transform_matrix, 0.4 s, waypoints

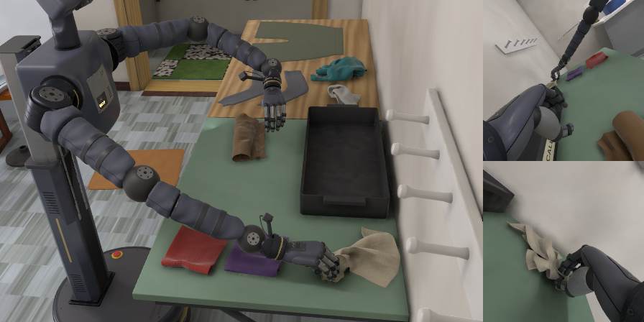R 816 -367 23, 53 0 -85, 85 0 53, 11, tips 15 35 124, 21 60 125, 4 62 125, -12 59 122, -28 61 109. L 607 181 133, 2 -38 -93, -16 91 -37, 34, tips 15 -23 125, 21 -72 126, 4 -72 126, -13 -72 122, -27 -74 109. Base. Camera 801 -1345 1019, -16 82 -55, 99 15 -6
right matrix: 0.001 0.846 0.533 0.816 1.000 -0.001 -0.001 -0.367 0.000 0.533 -0.846 0.023; gripper: 0.011; thumb: 0.015 0.035 0.124; index: 0.021 0.060 0.125; middle: 0.004 0.062 0.125; ring: -0.012 0.059 0.122; little: -0.028 0.061 0.109
left matrix: -0.987 -0.161 0.016 0.607 -0.155 0.913 -0.376 0.181 0.046 -0.374 -0.926 0.133; gripper: 0.034; thumb: 0.015 -0.023 0.125; index: 0.021 -0.072 0.126; middle: 0.004 -0.072 0.126; ring: -0.013 -0.072 0.122; little: -0.027 -0.074 0.109
base: 0.000 0.000 0.000

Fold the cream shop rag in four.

right matrix: 0.001 0.846 0.533 0.816 1.000 0.000 -0.001 -0.367 0.000 0.533 -0.846 0.022; gripper: 0.000; thumb: 0.019 0.064 0.112; index: 0.020 0.044 0.119; middle: 0.005 0.053 0.122; ring: -0.012 0.055 0.122; little: -0.028 0.057 0.109
left thumb: 0.015 -0.022 0.125; middle: 0.004 -0.071 0.126
